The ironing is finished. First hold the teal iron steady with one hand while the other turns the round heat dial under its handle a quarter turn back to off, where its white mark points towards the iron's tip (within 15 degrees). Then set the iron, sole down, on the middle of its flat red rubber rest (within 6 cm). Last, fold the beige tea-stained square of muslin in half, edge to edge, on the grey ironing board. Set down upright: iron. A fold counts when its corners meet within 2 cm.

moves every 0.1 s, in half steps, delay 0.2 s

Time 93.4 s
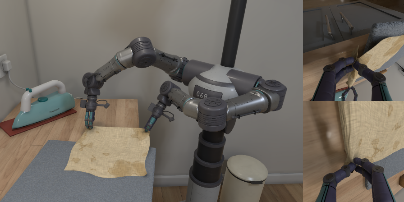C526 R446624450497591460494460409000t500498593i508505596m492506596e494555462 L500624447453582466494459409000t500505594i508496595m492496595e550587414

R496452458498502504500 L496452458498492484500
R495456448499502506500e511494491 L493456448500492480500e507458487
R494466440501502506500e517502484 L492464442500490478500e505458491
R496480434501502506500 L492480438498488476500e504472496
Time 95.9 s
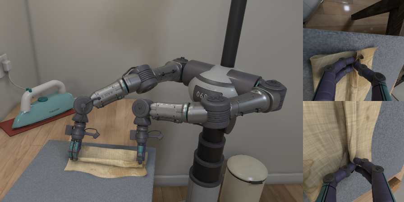C526 R443630410488591460495459409000t500498593i508505596m492506596e496575453 L496630408497591459495459409000t500505594i508496595m492497595e551584411

R505452530 L507454527
R507450533 L507452531
R508452537 L509452535500500498500
R508456539 L510456537
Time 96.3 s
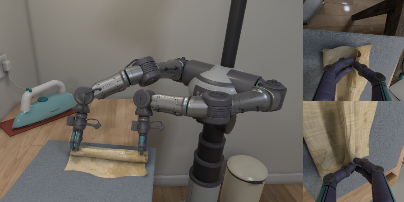C526 R444621415488591460495459409000t500498593i508505596m492506596e499565452 L497621413497591459495459409000t500505594i508496595m492497595e550578412

R506464540 L508462537
R505480526 L505480528e499480510
R501498510 L501500512e499490506
R499520492 L501520494e502504496
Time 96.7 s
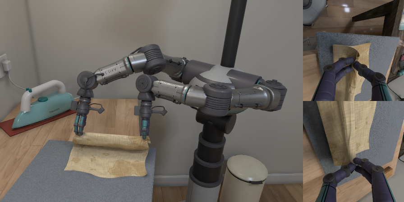C526 R445612424488591460495459409000t500498593i508505596m492506596e502557454 L499612421498591459495459409000t500505594i508496595m492497595e550574414

R500536478 L500534482
R499542474 L500542480
R498542476 L500542482
R498538480 L498538484
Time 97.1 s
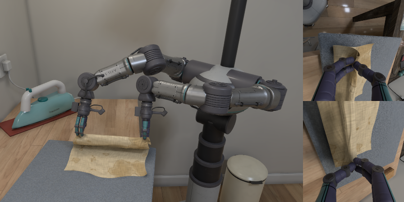C526 R445619420488591460495459409000t500498593i508505596m492506596e501562453 L499619419498591459495459409000t500505594i508496595m492497595e550576413

R498534484 L499534488
R499530488 L501530492
R501524492 L501526494
R501520494 L499520494
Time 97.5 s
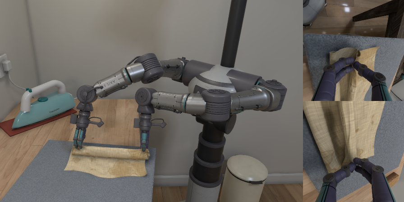C526 R445626417488591460495459409000t500498593i508505596m492506596e499568452 L499626416498591459495459409000t500505594i508496595m492497595e550580412

R499516494 L500514496
L502508500
R500502500
hold
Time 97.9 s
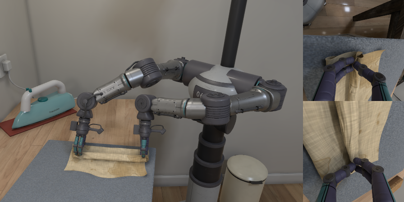C526 R445630415488591460495459409000t500498593i508505596m492506596e498571452 L498630415498591459495459409000t500505594i508496595m492497595e550582412

L500500500
hold
hold
R501486510 L501486508
R502472520 L502472516
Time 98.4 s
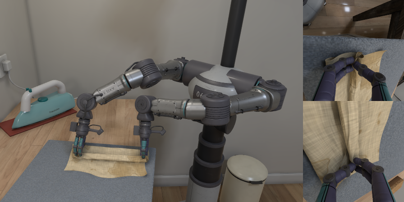C526 R445630415488591460495459409000t500498593i508505596m492506596e498571452 L498630415498591459495459409000t500505594i508496595m492497595e550582412

R503460530 L502462524
R502454538 L503456530
R502454542 L503454536
R502456546e508454515 L502454540
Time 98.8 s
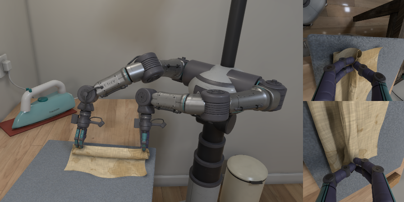C526 R445621423488591460495459409000t500498593i508505596m492506596e501563452 L499621421498591459495459409000t500505594i508496595m492497595e550578413

R502464544e506458518 L502462540
R504474538 L503474534
R501490514 L503490514
R499504490 L501504490
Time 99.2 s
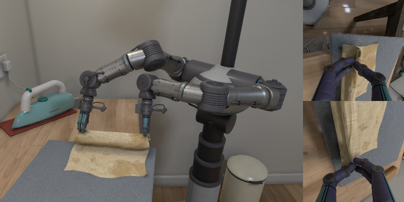C526 R446614431488591460495459409000t500498593i508505596m492506596e502555456 L499614429498591459495459409000t500505594i508496595m492497595e548574418

R497518470 L497518470
R498528458 L498528460
R498534458 L498534460
R499534464 L499536466
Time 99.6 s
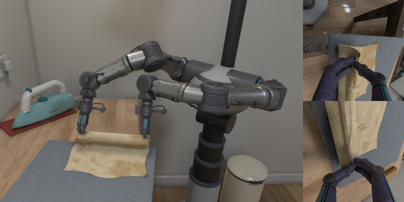C526 R446618426488591460495459409000t500498593i508505596m492506596e501559454 L499618423498591459495459409000t500505594i508496595m492497595e549576415

R499532472 L500532476
R498528480 L500528480
R498526484 L498526484
R499524486 L499524486
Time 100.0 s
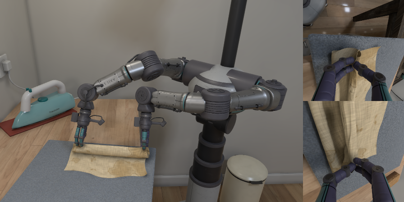C526 R445625419488591460495459409000t500498593i508505596m492506596e499566452 L499625417498591459495459409000t500505594i508496595m492497595e550579412

R499520488 L501520490
R499514490 L501514492
R500508496 L500508496
R500502500
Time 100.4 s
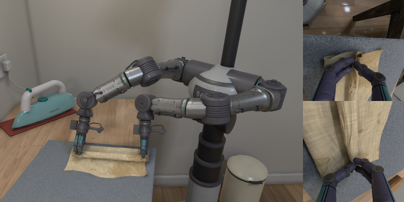C526 R445630416488591460495459409000t500498593i508505596m492506596e498570452 L498630414498591459495459409000t500505594i508496595m492497595e550582412

hold
hold
R501490508 L503490508
R502478516 L504478516
R502470524 L502470524
